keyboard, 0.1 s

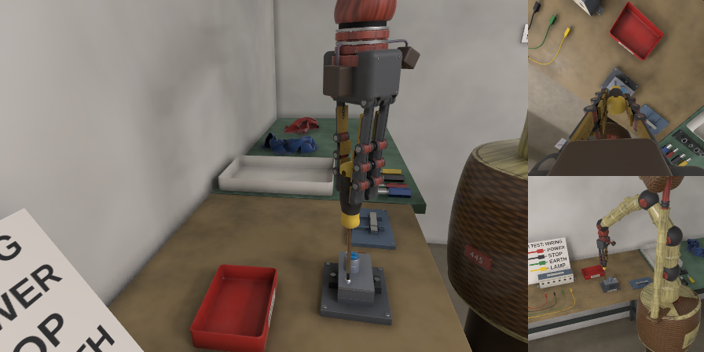R 121 186 441, 1 100 1, -48 -1 88, 31. Camera 412, -2 36 93, 100 4 0

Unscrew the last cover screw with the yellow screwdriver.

> s1 q12 x31
